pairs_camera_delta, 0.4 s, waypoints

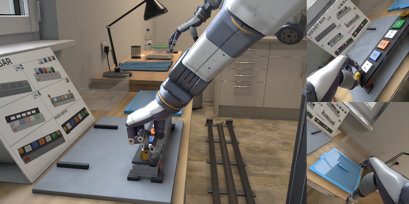R 134 -223 1213, 0 96 28, -99 -4 13, 96, tips 15 -12 123, 21 106 124, 4 106 125, -13 107 122, -28 104 102. L -12 113 656, -1 96 27, 87 14 -47, 2, tips 4 -33 125, 27 -55 125, 7 -44 70, -10 -42 62, -22 -41 56. Base. Camera 368, 0 -96 -28

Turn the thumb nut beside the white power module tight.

R: position x=-1 y=+0 z=+0 | L: position x=-3 y=+1 z=+0 rotation rx=+0.0 ry=+0.0 rz=+0.2 grip=+11 thumb thumb_x=+2 thumb_y=+7 thumb_z=-1 index index_x=-3 index_y=-11 index_z=+1 middle middle_x=+0 middle_y=+0 middle_z=-1 ring ring_x=+0 ring_y=+0 ring_z=-1 little little_x=+0 little_y=+0 little_z=+0 | base forward=+0 left=+0 turn_left=+0.0
